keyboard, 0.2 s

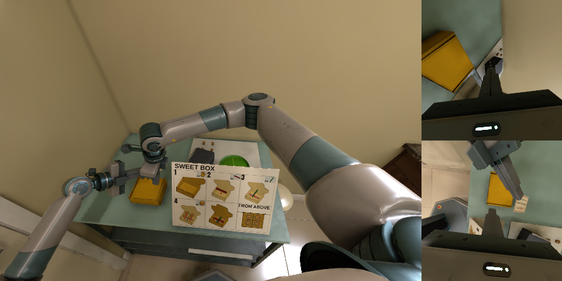R -226 569 351, -20 98 2, 9 0 100, 0. L -284 596 429, 60 48 63, 9 -83 55, 0. Base. Camera 755, 0 69 72, 100 0 0

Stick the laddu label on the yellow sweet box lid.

R> a24 f3 w32 L> a23 f12 s27 q1 x1
